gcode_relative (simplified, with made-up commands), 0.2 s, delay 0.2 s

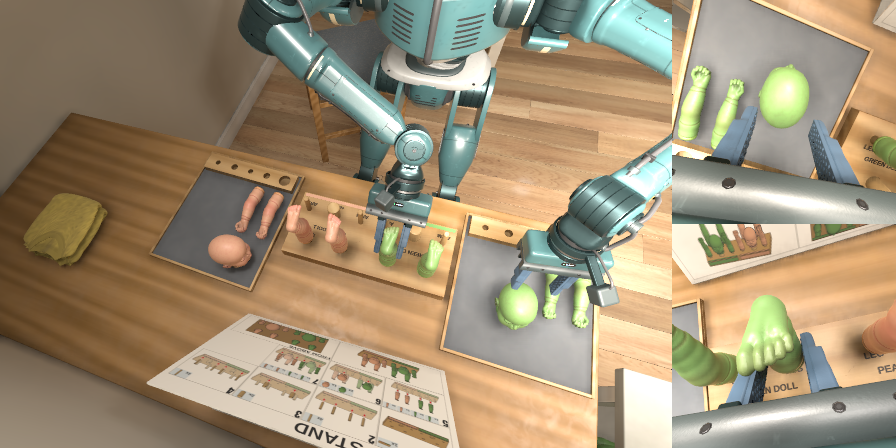R 543 25 113, 60 0 -80, 0 -100 0, 33. L 549 284 145, 19 3 -98, 13 -99 0, 53. Base. Camera 803 59 755, -39 -21 -90, -32 95 -8

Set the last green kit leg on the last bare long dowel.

T1 G91 G1 X0.0 Y0.5 Z-0.2 A-0.1 B0.1 C0.0 S54.1
